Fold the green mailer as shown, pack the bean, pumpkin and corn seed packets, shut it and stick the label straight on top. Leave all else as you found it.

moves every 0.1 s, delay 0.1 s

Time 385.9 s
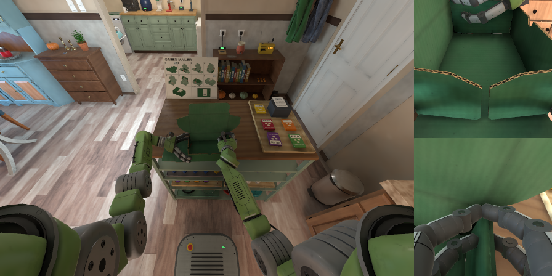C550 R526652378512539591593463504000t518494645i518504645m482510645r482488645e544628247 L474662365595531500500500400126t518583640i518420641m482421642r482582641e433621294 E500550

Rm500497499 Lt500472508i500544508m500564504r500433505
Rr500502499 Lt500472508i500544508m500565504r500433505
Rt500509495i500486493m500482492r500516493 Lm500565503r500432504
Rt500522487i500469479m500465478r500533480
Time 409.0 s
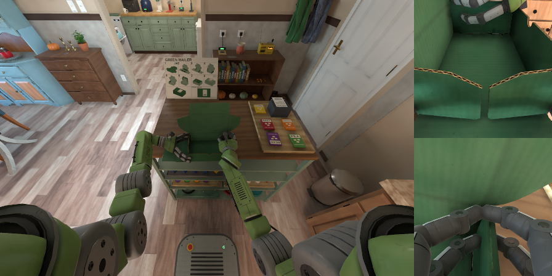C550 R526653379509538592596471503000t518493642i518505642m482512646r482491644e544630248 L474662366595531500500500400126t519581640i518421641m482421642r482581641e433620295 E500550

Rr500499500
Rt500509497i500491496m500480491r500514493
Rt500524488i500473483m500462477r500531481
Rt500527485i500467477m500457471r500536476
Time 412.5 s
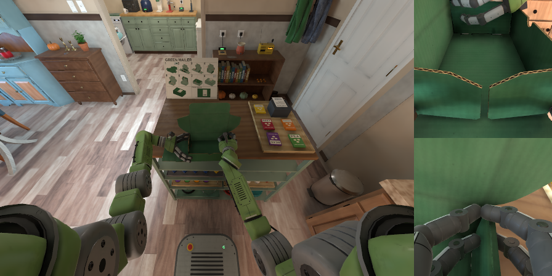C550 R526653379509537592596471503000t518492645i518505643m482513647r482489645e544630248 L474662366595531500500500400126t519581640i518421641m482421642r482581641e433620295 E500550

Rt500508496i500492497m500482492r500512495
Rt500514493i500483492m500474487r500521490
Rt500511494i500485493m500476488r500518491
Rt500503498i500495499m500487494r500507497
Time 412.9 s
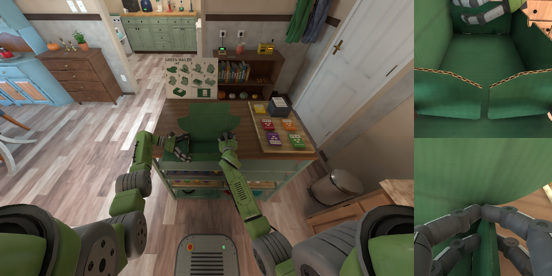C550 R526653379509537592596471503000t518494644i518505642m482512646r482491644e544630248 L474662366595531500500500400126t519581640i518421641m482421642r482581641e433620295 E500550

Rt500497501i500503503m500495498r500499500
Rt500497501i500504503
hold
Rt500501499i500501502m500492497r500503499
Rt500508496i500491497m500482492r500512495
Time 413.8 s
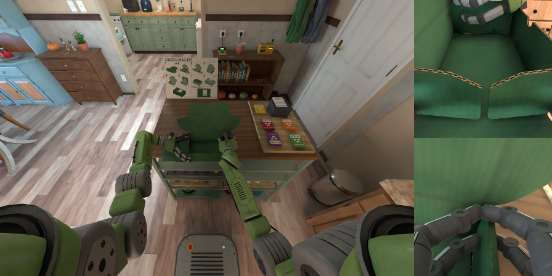C550 R526653379509537592596471503000t518494643i518505642m482511646r482491644e544630248 L474662366595531500500500400126t519581640i518421641m482421642r482581641e433620295 E500550

Rr500499501
hold
Rt500501500i500500502m500492498r500503500
Rt500508497i500492498m500483493r500513495
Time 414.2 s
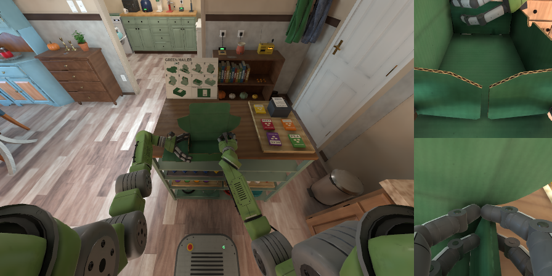C550 R526653379509537592596471503000t518491645i518506643m482513647r482489645e544630248 L474662366595531500500500400126t519581640i518421641m482421642r482581641e434620295 E500550

Rt500514493i500483492m500474487r500521489
Rt500512494i500485493m500476488r500518491
Rt500503498i500495499m500487494r500508496
Rt500497501i500503503m500495498r500499500
Ri500504503
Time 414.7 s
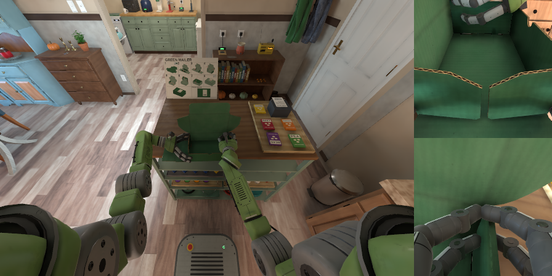C550 R526653379509537592596471503000t518493644i518505642m482512647r482491645e544630248 L474662366595531500500500400126t519581640i518421641m482421642r482581641e433620295 E500550

hold
Rt500501500i500501502m500492497r500503499
Rt500508496i500492497m500482492r500512495
Rt500514493i500484492m500474487r500521490
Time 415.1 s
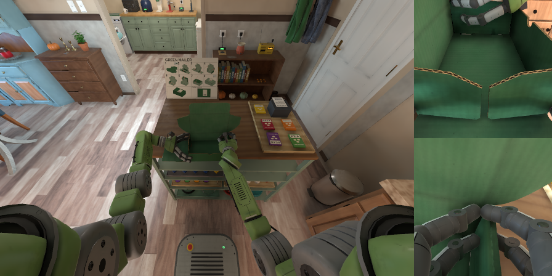C550 R526653379509538592596471503000t518491645i518506643m482513647r482489645e544630248 L474662366595531500500500400126t519581640i518421641m482421642r482581641e434620295 E500550

Rt500511494i500486493m500476488r500518491
Rt500503499i500496500m500487495r500508497
Rt500497501i500504503m500495498r500499500
Rt500497501
Ri500504503
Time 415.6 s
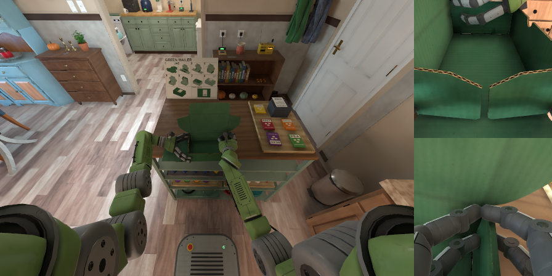C550 R526653379509538592596471503000t518492644i518505642m482513647r482490645e544630248 L474662366595531500500500400126t519581640i518421641m482421642r482581641e433620295 E500550

Rt500501500i500501502m500492497r500503499
Rt500508496i500492497m500482492r500512495
Rt500515493i500483492m500474487r500521490
Rt500512494i500485493m500476488r500518491
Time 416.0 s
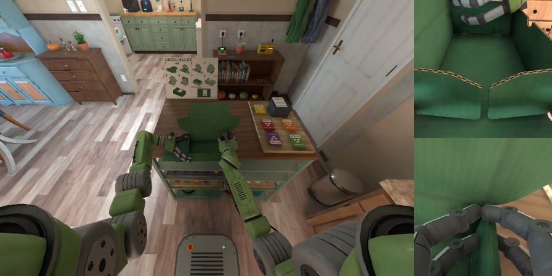C550 R526653379509538592596471503000t518493644i518505642m482512646r482491644e544630248 L474662366595531500500500400126t519581640i518421641m482421642r482581641e433620295 E500550

R503517498496501500500t500504499i500495500m500487495r500507497
R503516499491502500500t500497502i500503504m500495499r500499501
R503514500485504499500i500503503m500495498
R502513501482505499500
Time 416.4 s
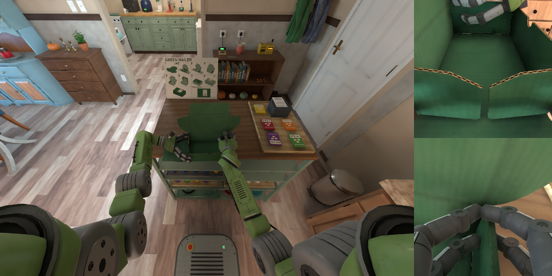C550 R526653379510542590596471503000t518492645i518505642m482513647r482489645e544630249 L474662366595531500500500400126t519581640i518421641m482421642r482581641e433620295 E500550

R502513502483504500500r500502499
R503513502488503500500t500506497i500495500m500485494r500511496
Rt500512493i500488495m500476488r500519490
Rt500511494i500490496m500478489r500518491
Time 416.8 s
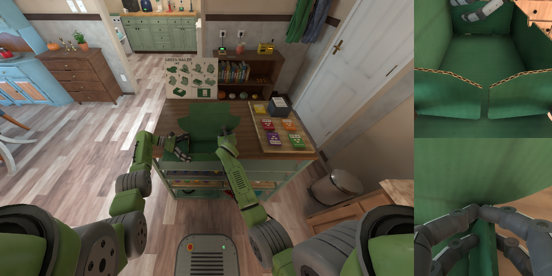C550 R526653379515555582595470502000t518491645i518503641m482512647r482489646e542626255 L474662366595531500501499400126t519581640i518421641m482421642r482581641e434620295 E500550

Rt500503498i500500502m500489495r500506497
Rt500498500i500506505m500496498r500500499
Rr500501500
Ri500506505r500501500
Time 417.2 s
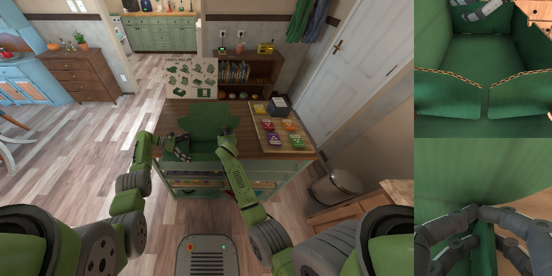C550 R526653379515555582596471502000t518490645i518503640m482512647r482489645e541626256 L474662366595531500500500400126t519581640i518421641m482421642r482581641e433620295 E500550

Rt500501500
Rt500507497i500497501m500485493r500511495
Rt500514493i500489496m500476488r500520490
Rt500514493i500487495m500475487r500521489 Lt499482506i501530508m501565504r501433505
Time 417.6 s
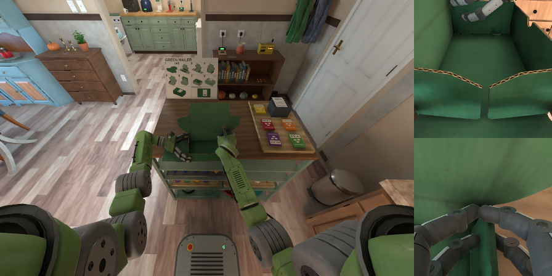C550 R526653379515555582596470502000t518491644i518503640m482512646r482490645e541625256 L474662366595531500500500400126t519581640i518421641m482421642r482581641e433620295 E500550

Rt500506498i500497501m500485494r500510496 Li501530508m501565504r501433505
Rt500498501i500507505m500496498r500500501 Li501530508m501565504r501433505
Ri500507506
Ri500507505m500495498r500501500
Rr500501499
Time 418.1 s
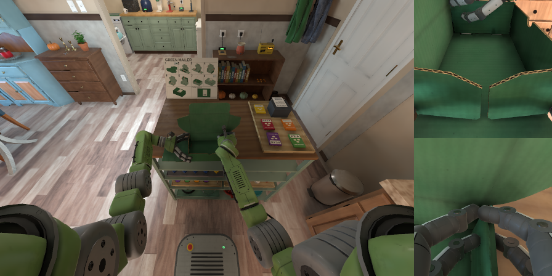C550 R526653379515555582596471502000t518490645i518503640m482513647r482489646e541626256 L474662366595531500500500400126t518581640i518421641m482421642r482581641e433620295 E500550

Rt500507497i500497501m500485494r500510495
Rt500513493i500489496m500476488r500519490
Rt500514493i500488495m500475487r500520490
Rt500507497i500496500m500483493r500512495
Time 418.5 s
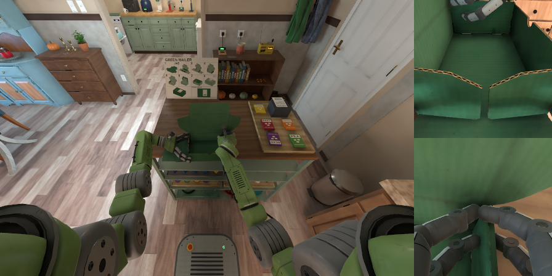C550 R526653379515555582596470502000t518492644i518502640m482511646r482490645e541625256 L474662366595531500500500400126t518581640i518421641m482421642r482581641e433620295 E500550

Rt500499500i500506505m500494498r500501500
R503513499497500500500t500498501i500508506m500496499r500499501
Rt500498500i500509505m500495498
Ri500508505
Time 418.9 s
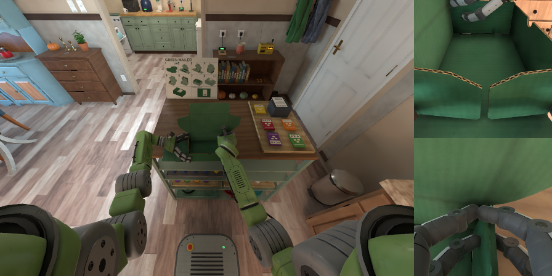C550 R526653379515556582596470503000t518489645i518502640m482512647r482490645e541625256 L474662366595531500500500400126t518581640i518421641m482421642r482581641e434620295 E500550

Rt500502499i500506504m500492497r500503499
Rt500509496i500498500m500483493r500512495
Rt500515493i500490495m500475487r500520490
Rt500512494i500491496m500477488r500518491
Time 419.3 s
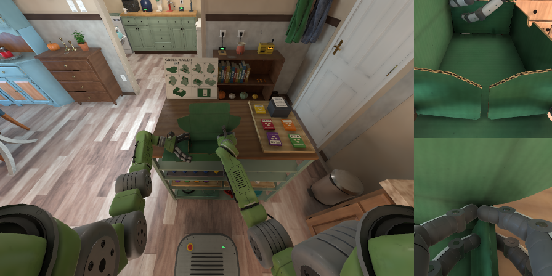C550 R526653379515556582595470503000t518490644i518502640m482512647r482490645e541625255 L474662366595531500500500400126t518581640i518421641m482421642r482581641e434620295 E500550

Rt500504498i500501502m500487494r500508496
Rt500497501i500509506m500496499r500500501
hold
hold
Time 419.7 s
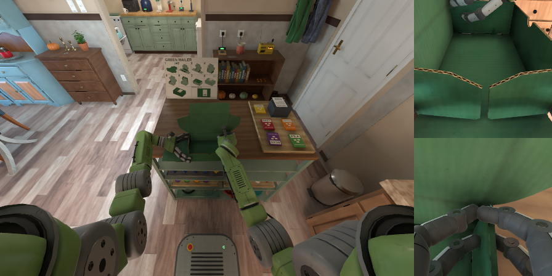C550 R526653379515556582596471503000t518489645i518502640m482512646r482490645e541625255 L474662366595531500500500400126t518581640i518421641m482421642r482581641e433620295 E500550

R503513499t500501499i500507504m500492497r500503498
Rt500508496i500498500m500483492r500512494
Rt500514492i500490495m500475487r500520489
Rt500511495i500493498m500478489r500517492 Lt500490503i500516505m500536508r500463509
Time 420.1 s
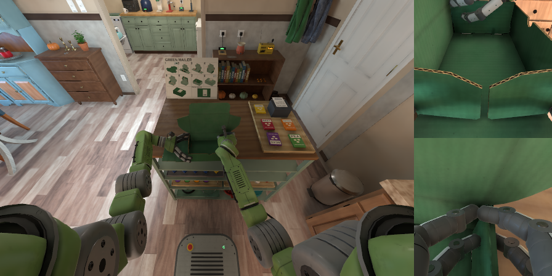C550 R526653379515556582595470503000t518490644i518502639m482512646r482491645e541625255 L474662366595531500500500400126t518581640i518421641m482421642r482581641e433620295 E500550

Rt500503499i500502503m500488495r500507497 Lt500499501i500502501m500503502r500497502
Rt500497502i500509507m500496499r500500501 Lt500501499i500499500m500499499r500501499
Lt500501499i500499500m500499499r500501499
Ri500509506 Lt500501499i500499501m500499499r500501499
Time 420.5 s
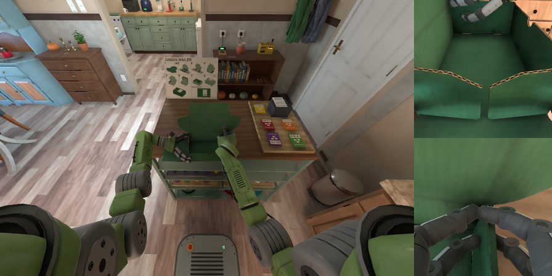C550 R526653379515556582596471503000t518489645i518502640m482513647r482490645e541625255 L474662366595531500500500400126t518583639i518419640m482419641r482584640e433620295 E500550

Rt500502499i500506504m500491497r500504499 Li500496499m500499500r500499501
Rt500510496i500496499m500482492r500513494 Lt500488507i500518507m500520508r500478509
Rt500515492i500489494m500474486r500520489 Lt500473510i500542509m500544509r500455510
Rt500511495i500492497m500477489r500516492 Lt500464509i500556507m500558506r500441507
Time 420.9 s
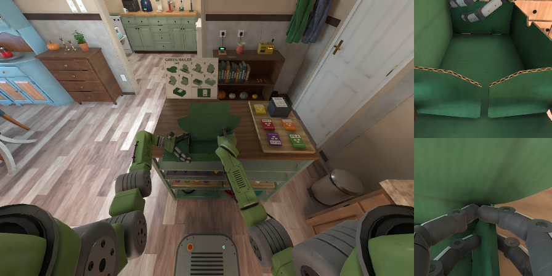C550 R526653379515556582595470503000t518491644i518502640m482512647r482491645e542625255 L474662366595531500500500400126t518582640i518420641m482420642r482582641e434620295 E500550

Rt500503498i500501502m500487495r500506497 Lt500470508i500544507m500549507r500449508
Rt500497501i500508506m500495498r500499500 Lt500477508i500532508m500537508r500460509
Lt500485505i500520506m500525507r500472508
Rm500494498 Lt500493503i500508504m500512505r500484506
Rt500503499i500504503m500489496r500504498 Lt500496502i500502501m500507503r500490504
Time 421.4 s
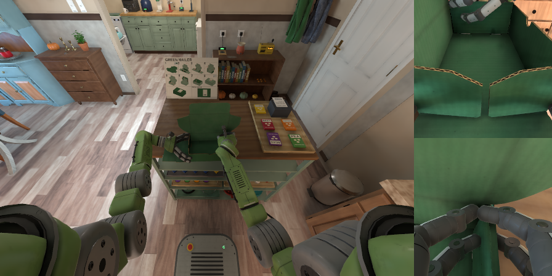C550 R526653379515556582595470503000t518489645i518502640m482514647r482490645e542625256 L474662366595531500500500400126t518582641i518421642m482421643r482582641e433620295 E500550

Rt500509496i500496499m500480492r500513495 Lt500499501i500499500m500504502r500493503
Rt500514493i500489495m500473487r500520490 Lt500501500i500498499m500502501r500496502
Rt500510495i500492497m500477489r500516493 Li500497499m500499500r500498501
Rt500502499i500502503m500487495r500506498 Lt500501499i500497498m500499499r500499500
Rt500497501i500509506m500495498r500499501 Li500498499
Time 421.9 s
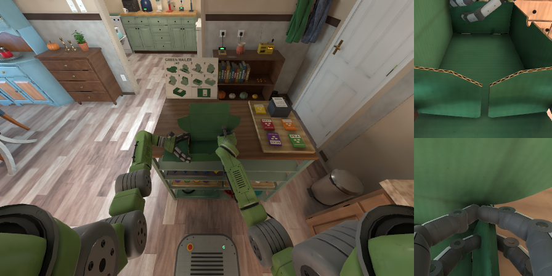C550 R526653379515556582595470503000t518492644i518502639m482512646r482491644e541625255 L474662366595531500500500400126t518585640i518417640m482418642r482583641e433620295 E500550

Rt500497501 Lt500499500i500501501m500502501r500497502
Lt500495502i500507503m500507503r500492504
Rt500502500i500505504m500490497r500503499 Lt500488505i500518507m500519507r500480507
Rt500510496i500496499m500481492r500512494 Lt500480508i500531509m500533509r500466509
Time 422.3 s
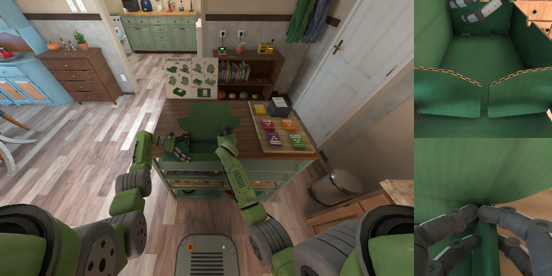C550 R526653379515556582595470503000t518488645i518503640m482514647r482490645e542625256 L474662366595531500500500400126t518583640i518418641m482419642r482583641e434620295 E500550

Rt500515493i500488495m500473487r500520490 Lt500480507i500530508m500534508r500465509
Rt500513493i500490495m500475487r500518490 Lt500482507i500527508m500532508r500467509
Rt500504498i500499502m500485494r500508497 Lt500485505i500522507m500527507r500471508
Rt500497501i500508505m500495498r500499500 Lt500488505i500517506m500522507r500476508
Rr500499501 Lt500491504i500512505m500516506r500481507
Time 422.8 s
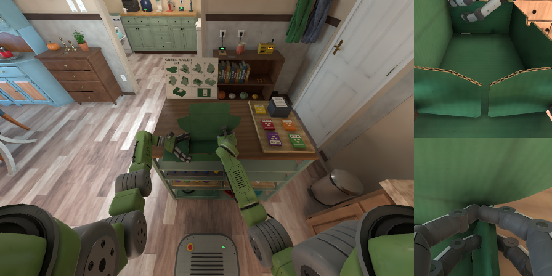C550 R527653379515556582595470503000t518491644i518502640m482512647r482491644e542625255 L474662366595531500500500400126t518582641i518421641m482421642r482582641e433620295 E500550

Ri500508505 Lt500494503i500507504m500512505r500486506
Rt500501500i500507505m500492497r500501500 Lt500496502i500503502m500508503r500490504
Rt500507496i500498500m500483492r500510495 Lt500499501i500500501m500504502r500494503
Rt500513493i500490495m500474487r500519490 Lt500501500i500498499m500501501r500497502
Lt500501499i500497498m500499500r500498501
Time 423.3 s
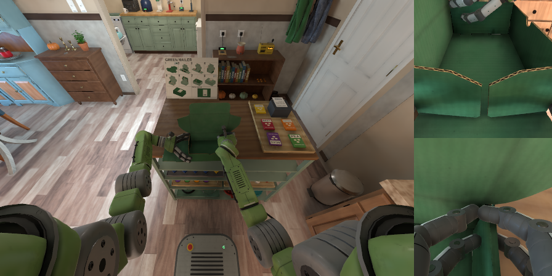C550 R527653379515556582595470503000t518491644i518502640m482513647r482491644e542625255 L474662366595531500500500400126t518583641i518418641m482419642r482583641e433620295 E500550

Rt500504499i500500502m500485494r500508497 Lt500501499i500497498m500499499r500499500
Rt500497502i500509506m500495498r500499501 Lt500501499m500499499r500499500
Li500500501
R503513498m500494498 Lt500500501i500501501m500500501r500500501
R504514499t500504498i500503502m500487495r500506497 Lt500501500i500501500m500499500r500501500
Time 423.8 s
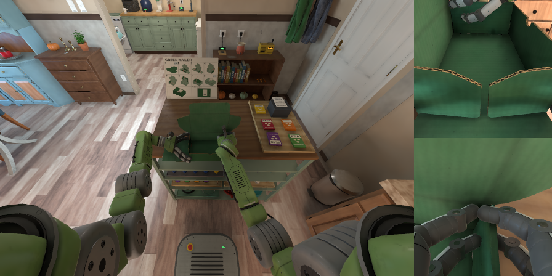C550 R526653379515556582595470503000t518489645i518503640m482514647r482490645e542625256 L474662366595531500500500400126t518585639i518415639m482417641r482583640e434620295 E500550

Rt500511495i500493498m500478490r500514493 Lt500502499i500499499m500499499r500502499
Rt500515493i500488495m500473487r500519490 Lt500503498i500497498m500498498r500503498
Rt500509496i500494499m500480491r500513494 Lt500503497m500497497r500504497
Rt500501499i500504504m500491496r500503499 Lm500496498
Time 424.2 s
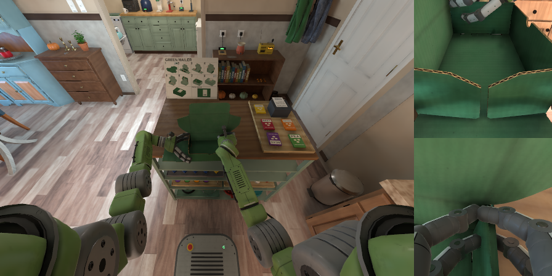C550 R527654380515555582595470503000t518492644i518502639m482512646r482491644e541626256 L474662366595531500500500400126t518587638i518414639m482416640r482586640e433620295 E500550

Rt500497501i500508506m500495498r500499501 Lt500501499m500497498
Li500499499m500498499
Ri500508505 Lm500499499
Rt500504498i500502502m500488495r500506497
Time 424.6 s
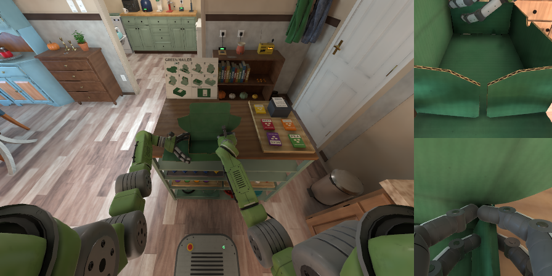C550 R527653379515555582595470503000t518489645i518503640m482514647r482490645e542626256 L474662366595531500500500400126t518589637i518413638m482413638r482588638e434620295 E500550

Rt500511495i500494498m500479490r500515493 L502501502i500499500
Rt500514493i500489495m500474487r500520490 Lm500499500
Rt500509496i500494499m500479491r500514494
Rt500501499i500504504m500490496r500504498
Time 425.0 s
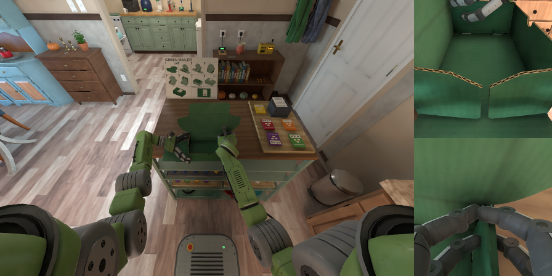C550 R527654379515555582595470503000t518492644i518502639m482512646r482491644e541626255 L474662366595531500500500400126t518589637i518411637m482411637r482588638e433620295 E500550

Rt500497501i500509506m500495498r500499500
hold
Rm500494498 L502500501
Rt500504498i500503503m500488495r500506498
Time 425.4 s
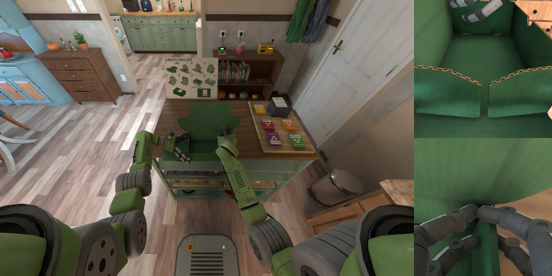C550 R527654380515555582595470503000t518488645i518503640m482514647r482490645e542626256 L474662367595531500500500400126t518589637i518411637m482411637r482588638e434620295 E500550

Rt500511495i500493498m500479490r500515493
Rt500515493i500488495m500474487r500520490 L501500500
Rt500509496i500494499m500480491r500513494
Rt500501500i500504504m500491497r500503499
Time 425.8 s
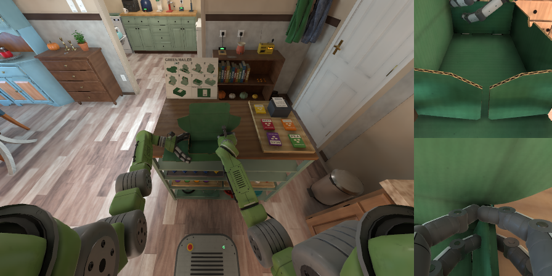C550 R527654380515555582595470503000t518492644i518502639m482512646r482491644e541626255 L474662367595531500500500400126t518589637i518411637m482411637r482588638e434620295 E500550

Rt500498502i500508506m500495499r500499501
Rt500498501
Rm500494498
Rt500507497i500498501m500485493r500509496
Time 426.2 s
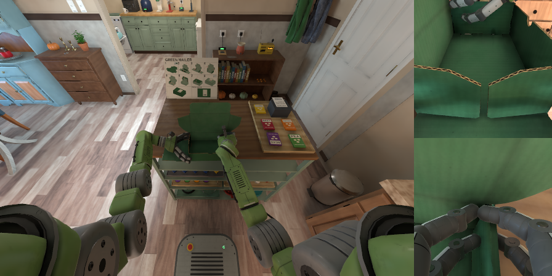C550 R527653379515555582595470503000t518489646i518503640m482514647r482490645e542626256 L474662367595531500500500400126t518589637i518411637m482411637r482588638e434620296 E500550

Rt500520490i500483491m500468482r500525486
Rt500530480i500469477m500455467r500538472
Rt500531479i500467475m500454464r500540469
Ri500466475 Lt500499501
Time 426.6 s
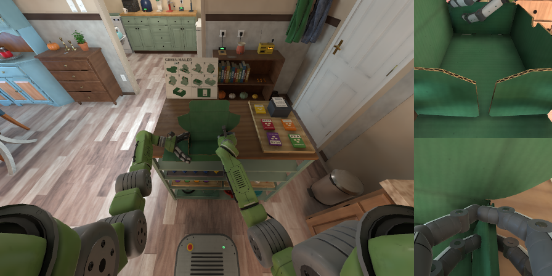C550 R527654379515556582596470503000t518493644i518501639m482511646r482492644e541626255 L474662367595531500500500400126t518590637i518411637m482411637r482588638e433620295 E500550

Rt500530480i500466476
Rt500531480 Lt500498501
Rt500525485i500473483m500461473r500533478 Lt500498501i500501500
Rt500519490i500480490m500468481r500526485
Rt500512494i500489496m500476488r500518491 Li500502501
Rt500505497i500498500m500485493r500509496
Rt500498500i500507505m500495498r500499501
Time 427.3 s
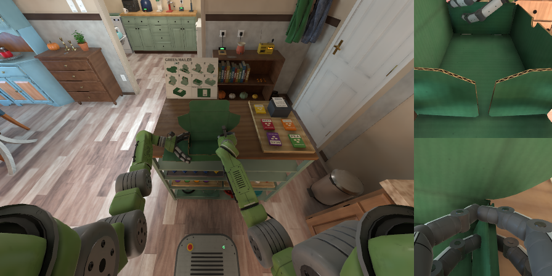C550 R527654379515555582596471503000t518492645i518501640m482512646r482492644e542626255 L474662367595531500500500400126t518589637i518411637m482411637r482588638e434620295 E500550

Ri500508505 Lt500498502
hold
hold
hold
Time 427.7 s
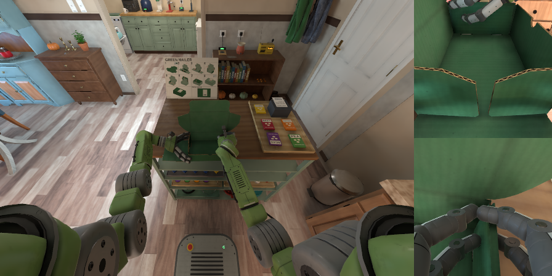C550 R527654379515556582595470503000t518489646i518502640m482513647r482490645e542626256 L474662367595531500500500400126t518589638i518411637m482411637r482588638e434620296 E500550

Rt500507497i500499501m500485494r500509496
Rt500520489i500483490m500467482r500526485 Lt500499500
Rt500524485i500477484m500462475r500532479
Rt500516491i500486492m500471484r500523487
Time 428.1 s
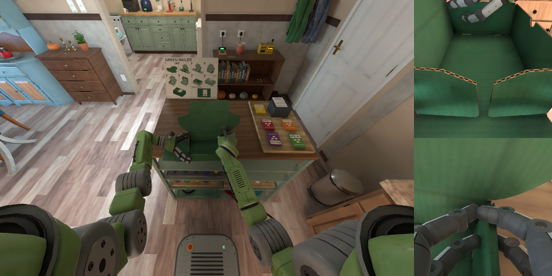C550 R527654379515556582595470503000t518491645i518501640m482512647r482491645e542626256 L474662367595531500500500400126t518588638i518412637m482411637r482588638e434620295 E500550

R503513498t500508496i500495499m500480491r500514494
Rt500501499i500504503m500490496r500504498
Rt500497501i500509505m500495498r500499500
R503510498497500501500t500495501i500512506m500497499r500498501
R503506498497500502500t500490502i500518507m500501500r500495502
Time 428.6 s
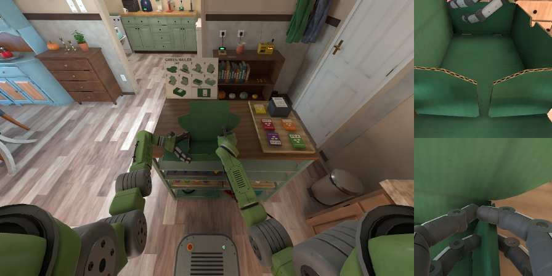C550 R527654379515556582595470503000t518489645i518502639m482513647r482490644e542626256 L474662367595531500500500400126t518588638i518412637m482411637r482588638e434620295 E500550

R504503498498500503500t500490502i500520507m500503500r500493502 Lt501500500
R503499499499501503500t500493501 Lt500501500i500499500
R503496499499501503500t500498500i500517506m500499498
R502493499499500503500t500501500i500515506m500496498
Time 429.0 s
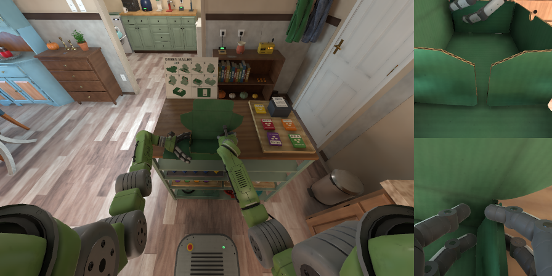C550 R527654378513558581596473503016t518479647i518511643m482522648r482484646e542625254 L474662366595531500500500400126t519588638i518411638m482411637r482588638e433620294 E500550

R501493499i500514505m500492497 Li500501500
Rt500502500i500513505m500489496
R500498499m500487496
Ri500513505m500485495
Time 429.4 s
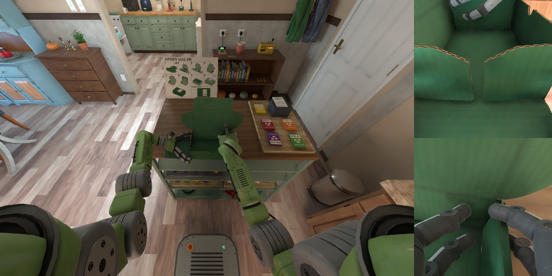C550 R527652378512559580597475504017t518481647i518514645m482526648r482484647e542624254 L474662366595531500500500400126t518589638i518411637m482411637r482588638e433620294 E500550

Rt500501500m500484495 Li500502501
Ri500515504m500482494
Rt500501500m500481494
Rt500501500i500516504m500480493
Rt500505500i500500502m500492497r500505500 Lt500504496i500497498m500496497r500505496
